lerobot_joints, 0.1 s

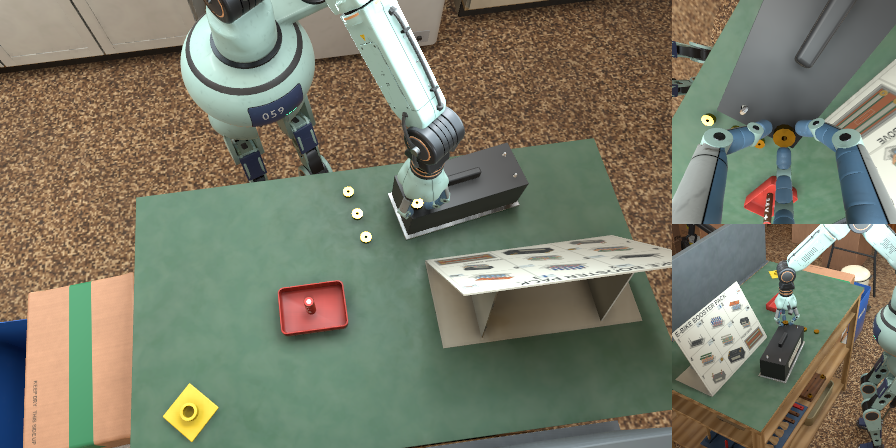R joints -12 36 95 -1 45 24, 522 114 121, 0 0 -100, 98 -20 0, 32, tips 0 -24 147, 20 12 147, -21 12 147. Torso joints 321. Base. Camera 850 -241 1097, -35 18 -92, 51 86 -3
{"j1.pos": -12.3, "j2.pos": 36.0, "j3.pos": 95.3, "j4.pos": -1.2, "j5.pos": 44.6, "j6.pos": 24.3, "grip.pos": 22, "thumb_x.pos": 0.0, "thumb_y.pos": -24.2, "thumb_z.pos": 146.9, "index_x.pos": 20.2, "index_y.pos": 11.8, "index_z.pos": 146.7, "middle_x.pos": -20.6, "middle_y.pos": 11.8, "middle_z.pos": 146.7, "t1.pos": 320.5, "forward.pos": 0.0, "left.pos": 0.0, "turn_left.pos": 0.0}

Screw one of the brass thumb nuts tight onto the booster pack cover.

{"j1.pos": -12.2, "j2.pos": 36.1, "j3.pos": 95.2, "j4.pos": -1.0, "j5.pos": 44.8, "j6.pos": -5.2, "grip.pos": 22, "thumb_x.pos": 0.0, "thumb_y.pos": -23.7, "thumb_z.pos": 146.8, "index_x.pos": 20.3, "index_y.pos": 11.6, "index_z.pos": 146.7, "middle_x.pos": -21.0, "middle_y.pos": 11.8, "middle_z.pos": 146.6, "t1.pos": 320.5, "forward.pos": 0.0, "left.pos": 0.2, "turn_left.pos": 0.0}
